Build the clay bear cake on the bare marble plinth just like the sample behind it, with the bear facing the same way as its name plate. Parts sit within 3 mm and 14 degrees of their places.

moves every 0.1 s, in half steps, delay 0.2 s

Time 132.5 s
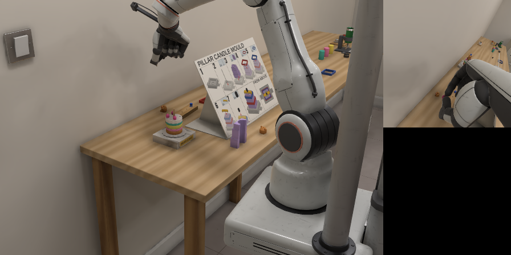C526 R469623643468594513534499594000t525553655i526578657m509562597r486558586l469557578e543540524

R526506421499480501500
R544554437497486500500
R555586458
R555592469
R556592475
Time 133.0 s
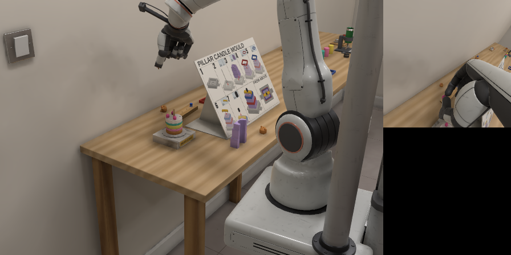C526 R474624623467594507516499599000t525553655i526578657m509562597r486558586l469557578e553532509

R556592475
R551586477
R546580480
R539566484
R528548488500500500500
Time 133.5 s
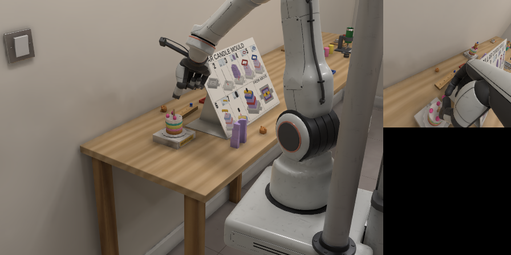C526 R488648617466594506516500599000t525553655i526578657m509562597r486558586l469557578e556532508

R515524492
R506506497
hold
hold
hold
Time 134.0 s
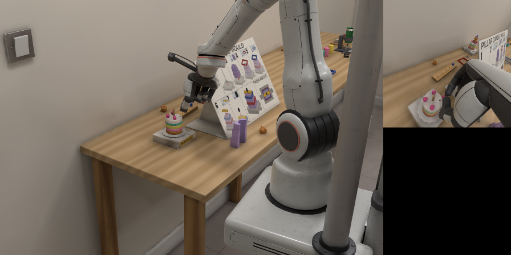C526 R493657615466594506516500599000t525553655i526578657m509562597r486558586l469557578e555532511

hold
R501500499
R501502499
hold
hold
hold
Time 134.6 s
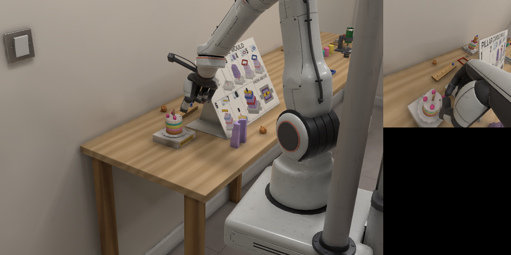C526 R493658615466594506516500599000t525553655i526578657m509562597r486558586l469557578e555532511

R494506503
R487514505
R489516503
R493512502
R499510501
R500508500
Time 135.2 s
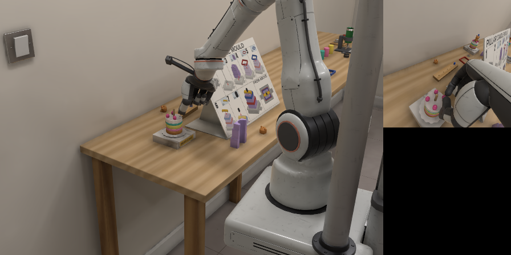C526 R491661616467594506516500599000t525553655i526578657m509562597r486558586l469557578e553533513

R500508500
R501510499
R501506499
hold
hold
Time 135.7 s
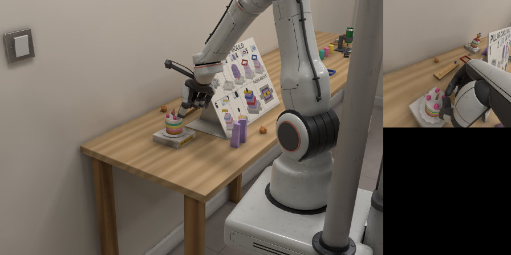C526 R491664616466594506516500599000t525553655i526578657m509562597r486558586l469557578e552534515

hold
R503498500
R504500498
hold
hold
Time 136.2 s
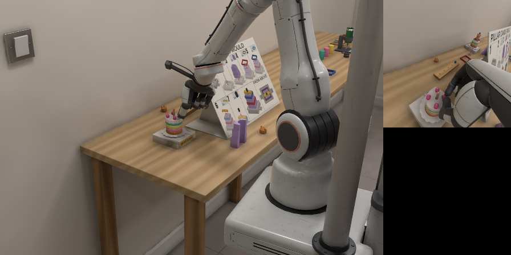C526 R491664616466594506516500599000t525553655i526578657m509562597r486558586l469557578e552534516

hold
Ri500499500
Rt500501500
R501498499t500499500i500501500
Rt500498500
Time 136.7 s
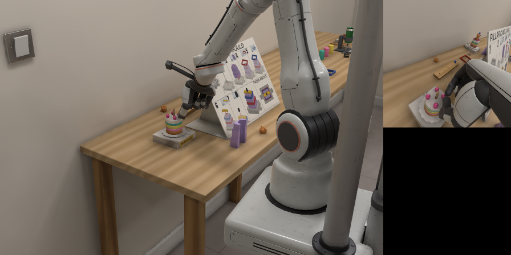C526 R491664616466594506516500599000t525553655i526578657m509562597r486558586l469557578e552534516

Rt500497500i500503500
Rt500493500i499508500m500500503r500500503l500500502
Rt500495500m500499505l501498504
Rm500499505r499501504l501498504
Rm500500503r499500503l501499504
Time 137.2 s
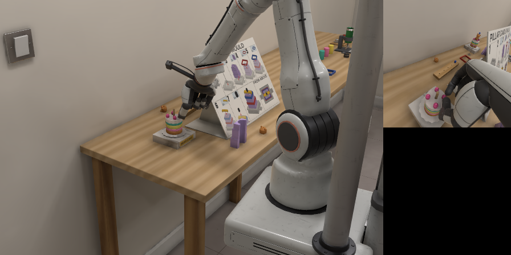C526 R491664616466594506516500599000t525550655i526581657m509562598r486558587l469557578e552534515

Rm500501503r500500503
R501496499l500500502
R501486499m499501502r500499502
R500474500
R500466500
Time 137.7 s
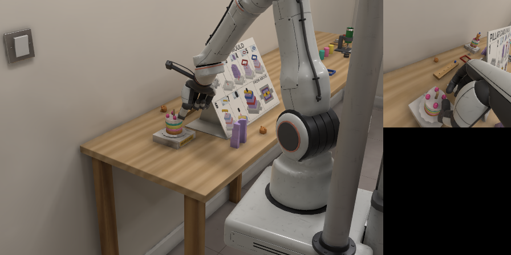C526 R491664616466594506516500599006t524547655i525586657m509562604r486558592l470556584e552534515

R501464499m500500501
R501478499
R500492500
hold
hold
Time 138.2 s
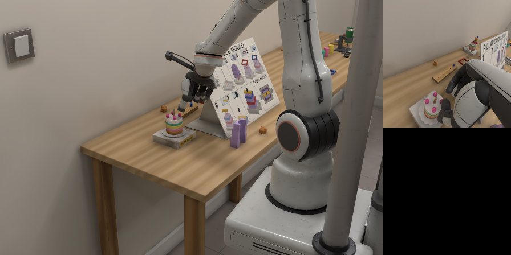C526 R492656616466594506516499599006t524547655i525587657m509562605r486557593l470556584e555533511

hold
Rt500496506i498507508
Rt500480518i496525519
Rt498457522i495547520
Rt499451514i498546510
R501498499t499462503i501528501
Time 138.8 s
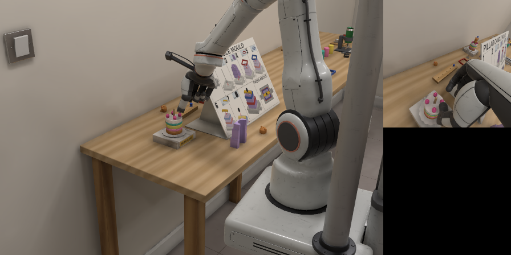C526 R491657616466594506516500599028t524534668i522605673m509562605r486557593l470556584e555533511

Rt499480498i502515497
Rt498490498i501507498
hold
R500498500t499504501i499494502
R490484505500502500500t500511501i500487502
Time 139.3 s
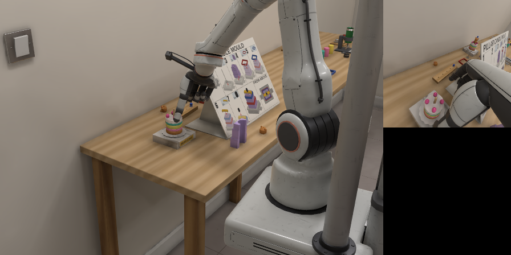C526 R492657616466594506516500599098t522485676i522648676m509562605r486557593l470556584e555533511

R478466512500506500500t500515501i500483501
R464446518500510503500t500512500
R453434525500512503500t500511500i500491500
R447426530500514503500t500512500i500489500
R445424533502516504500t500512500i500487500
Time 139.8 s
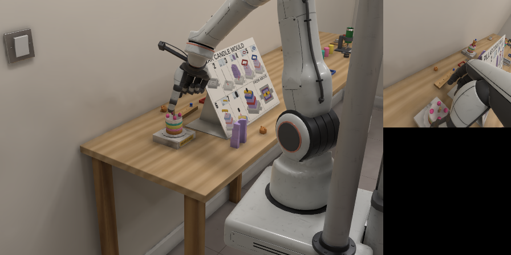C526 R486648619465594508521500598074t521501677i522630678m509562605r486557593l470556584e554532510

R445426548503520506500t500511500i500489500
R452438561504526504500t500510500i500488500
R465462576504530504500t500510500i500488500
R480482590505532507500t500509500i500488500
R497508595506534508500t500509500i500489500
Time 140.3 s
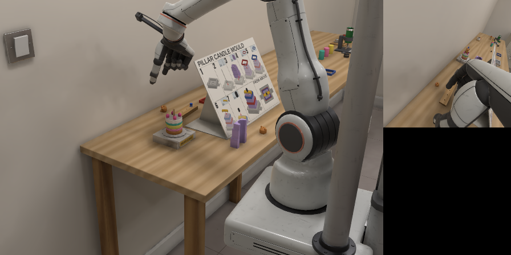C526 R471630633465592516540500591047t521518677i522611678m509562605r486557593l470556584e548535515

R512528593507534507500t500510500i500495500
R521544587507532507500t500505500i500499500
R526556584507530507500t500505499i500492499m500500499r500500499l501500499
R527568571507528504500t500501500i500499500m500500501r500500501l501500500
R527580560507526504500t500502500i500498500m500500501
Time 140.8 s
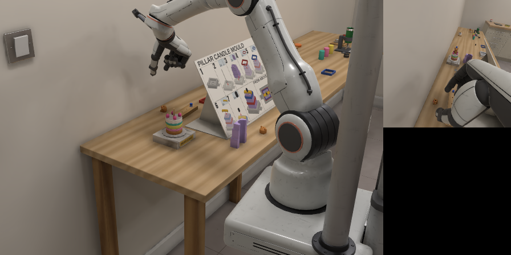C526 R472636658466589529566500575029t521531677i522600678m509562605r486557593l470556584e536546532

R526592537506522503500t501512498i501490498m500500498r500500498l500500498
R525598517506516503500t500503500i499500500m500500499r500501500l500500501
R522594496504510501500r500500501l500500501
R520590481501506501500m500500502r500500501
R513574474501504501500m500500501
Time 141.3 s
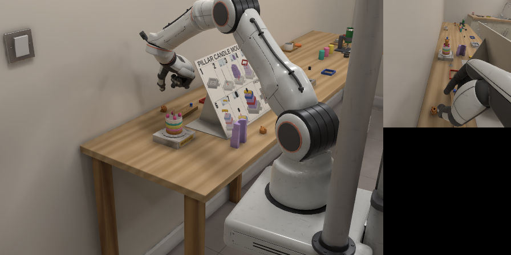C526 R478659670470587539579500561018t522538676i522594678m509562604r486557593l470555584e529560545

R509554476
R505530483
hold
hold
hold
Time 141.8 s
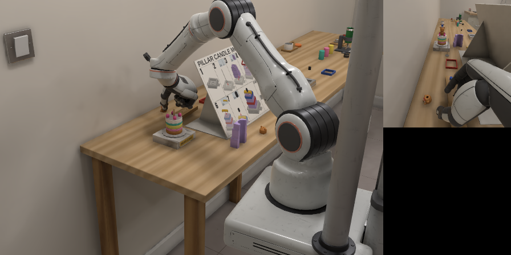C526 R481674666470586541581500559023t521536677i521597678m509562606r486557594l470555585e527564547

R501498499
hold
R497500503
R488506516
R480512528
R476516532
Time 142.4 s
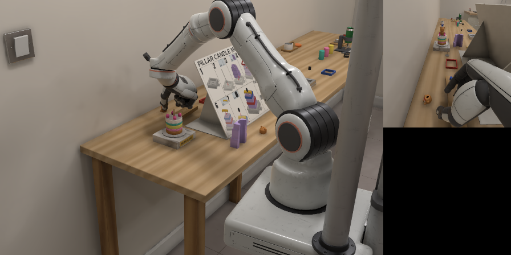C526 R481674666471587540581500559023t521536677i521597678m509562606r486557594l470555585e526565547

R477514531
R484514523
R487512518
R491512513
R492508509
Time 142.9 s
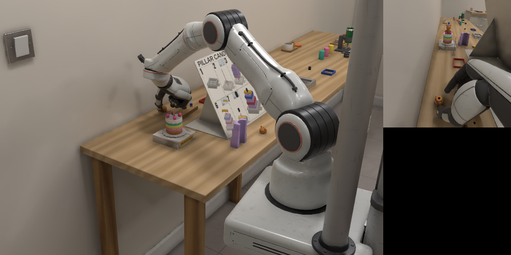C526 R475679674471587540581500559023t521536677i521597678m509562606r486557594l470555585e523575553

R497504503
hold
hold
hold
hold
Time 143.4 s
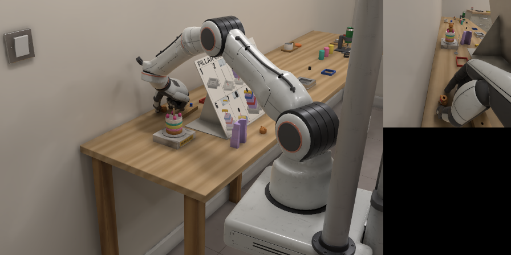C526 R473681677471587540581500559023t521536677i521597678m509562606r486557594l470555585e521579554

hold
R501496499
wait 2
Rt500502500i500498500
Rt500508500i500493500
Rt500512500i501488500
Rt500511500i501488500
Rt500502499i500497499m500500499l500500499
Rt500505498i500495498m500500496r500500496l501500496
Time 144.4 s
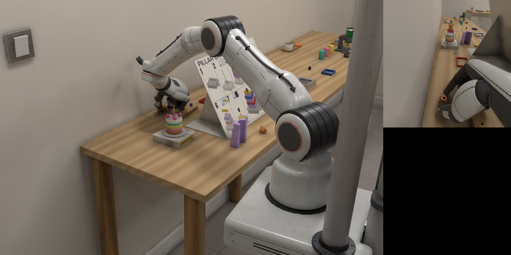C526 R473681677471587540581500559009t522545677i522589678m509562605r486557594l470555585e521579554

Rm500499495
Rm500500495r500500496l501501496
R500496497i501495499m500500495r500500496l501501496
R500486497m500500496r500500496
R501472499m500500496r500501496l500501497
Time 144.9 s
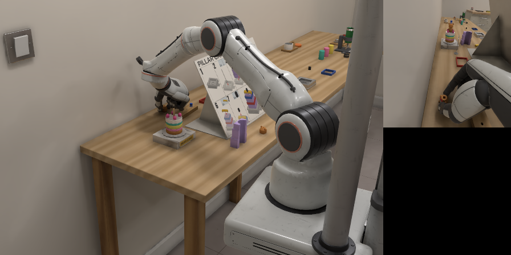C526 R473681677471587540581500559008t521546676i522587678m509562600r486557589l470556580e521579554

R503458497500498500500m500500496r500501496l500501497
R503450494500494500500
R505438488500486500500m500501496r499501497l500501498
R508428483500478500500
R510414477500470500500t501506499r499502498l500501499
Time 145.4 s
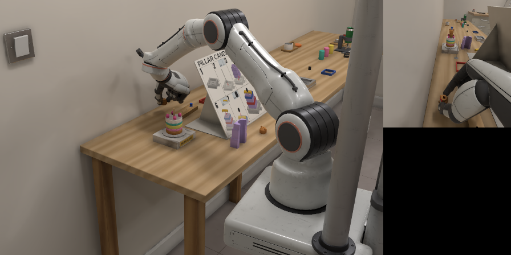C526 R473672676469587539579500562008t521545676i522587678m509562594r486558583l470558575e523574552

R512406475500466500500
R512404473499464501500
R512404473497464500500
R507410471500464500500
R502422469500464500500
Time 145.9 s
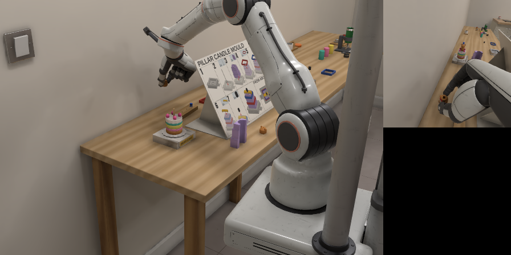C526 R475648669459587529557500582008t521546676i522587678m509563592r485560581l469559574e535555542

R496436463499464501500
R490448458497464500500
R482466451497464500500
R472482445499462501500
R462504438499464501500
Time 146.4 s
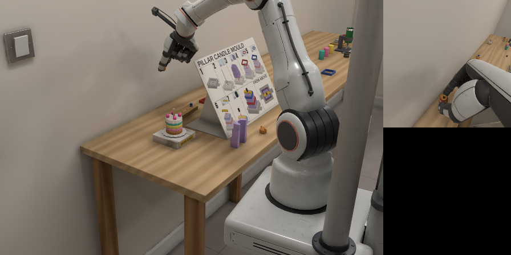C526 R474631659453587514527500596008t521546676i522587678m509563592r485560581l469559574e545543532

R453522433499464501500
R449540429499466501500
R448550430499470501500
R446558431499472501500
R446560431497470503500
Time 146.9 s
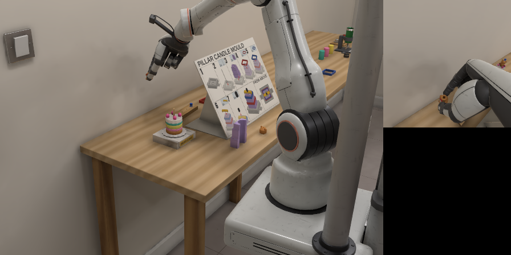C526 R462636641451587498495499600008t521546676i522587678m509563592r485560581l469559574e547540527

R451560436497472503500
R459560441499472501500
R464562442499470501500
R468568440497470503500
R472572442497470503500
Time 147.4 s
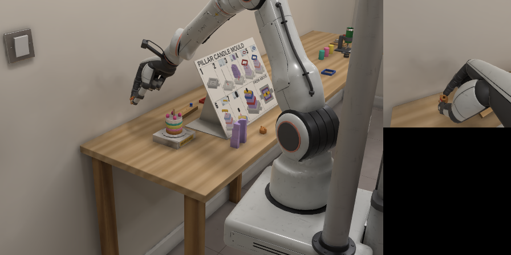C526 R449652624454587485469500595008t521546676i522587678m509563592r485560581l469559574e542543530

R478574447499470501500
R484566455499472501500
R489556462499478501500
R493536475497486503500
R497518486499492501500
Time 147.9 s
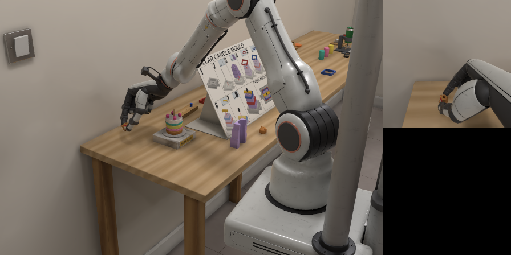C526 R444671610459587473445500584008t521546676i522587678m509563592r485560581l469559574e537549536

R501502496
hold
R501498499
R500506500
R499518499
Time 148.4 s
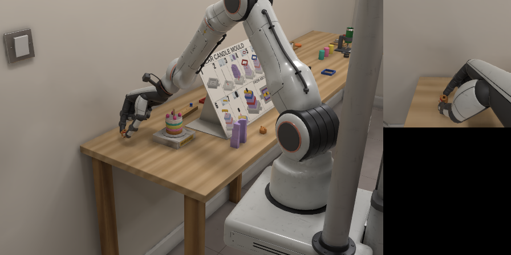C526 R443674607460587471441500581008t521546676i522587678m509563592r485560581l469559574e535551539

R499524499
R499522499
R501518499
R501512499
R501506499
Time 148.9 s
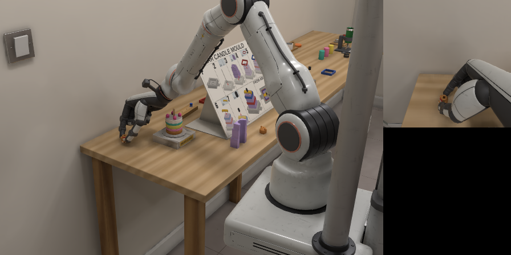C526 R443680607460587470441500581008t521546676i522587678m509563592r485560581l469559574e534554541

hold
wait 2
R501500499
hold
R501500499
hold
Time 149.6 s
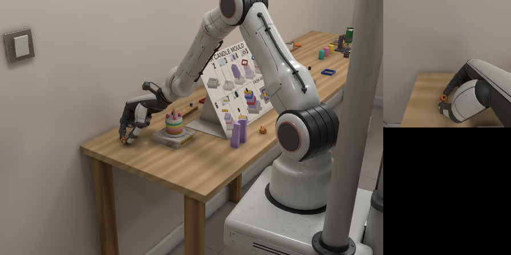C526 R443681607460587471441500581008t521546676i522587678m509563592r485560581l469559574e533555542

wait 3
R501500499
hold
hold
R501502499
R501504499
hold
hold
Rt501502499i500498499
R501502499t499500500i500500501
R501500499t500499500i500501500
Rt500498500i500501500
Rt500498500i500502499
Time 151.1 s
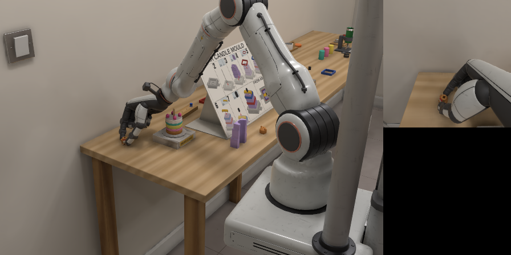C526 R443682607460587471441500581009t522545676i522587678m509563592r485560581l469559574e533555542

Rt500497500i500503500
Rt499491500i499509500m500498504r500498503l500499502
Rt499489500m500499507r500498506
Rt499490500i499506500m500500505r500499505l501497505
Rt499493500i499503500m500500503r500500503l501499504
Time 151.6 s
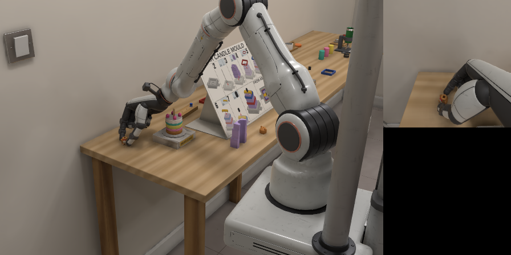C526 R443682607460587471441500581015t522541676i522592678m509562592r485559582l469559575e533555542

Rm499500503r500500503
Rt500500501m499500508r500499507l501499506
R501486499t501508499i501495499m500500505r500500505l501499504
R500466500t501515498i501488498m500501500r500501499l501500500
R502450504500504500500t501521496i502481496m500500495r500500496l501501496
